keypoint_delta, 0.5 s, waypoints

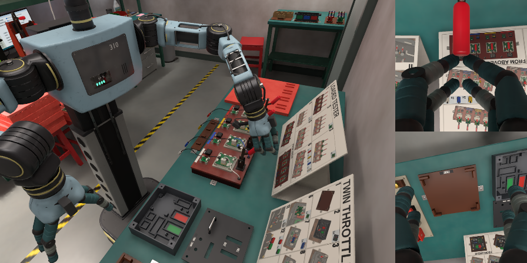R -276 449 249, 0 100 0, 59 0 81, 112, tips 19 -66 131, 19 66 131, -19 66 131, -19 -66 131. L 210 544 549, 37 91 -18, 44 0 90, 3, tips 19 10 131, 19 -10 131, -19 -10 131, -19 10 131. Base. Camera 707, -3 64 77, 100 5 0

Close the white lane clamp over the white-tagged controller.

R500500500 L464490518483506503487506511t500500500i500500500m500500500r500500500 B500500500
